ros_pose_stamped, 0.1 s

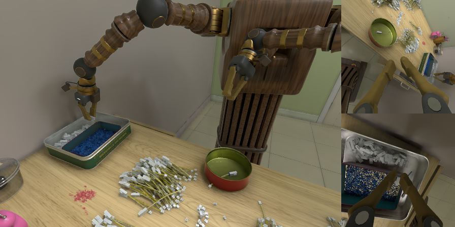R 330 -701 839, -7 -21 -97, -98 20 3, 9. L 326 -158 967, 57 -37 -73, 44 -62 65, 14. Camera 887 -258 1204, -85 -15 -50, -17 99 -1
right_pose: {position: {x: 0.3301, y: -0.7012, z: 0.8393}, orientation: {x: 0.630, y: -0.768, z: 0.061, w: 0.095}}
right_gripper: {position: 0.0086}
left_pose: {position: {x: 0.3263, y: -0.1579, z: 0.9674}, orientation: {x: 0.873, y: 0.324, z: 0.218, w: 0.293}}
left_gripper: {position: 0.0140}

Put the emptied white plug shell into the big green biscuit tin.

right_pose: {position: {x: 0.3151, y: -0.7326, z: 0.8123}, orientation: {x: 0.590, y: -0.797, z: 0.077, w: 0.105}}
right_gripper: {position: 0.0078}
left_pose: {position: {x: 0.3264, y: -0.1579, z: 0.9674}, orientation: {x: 0.873, y: 0.324, z: 0.218, w: 0.293}}
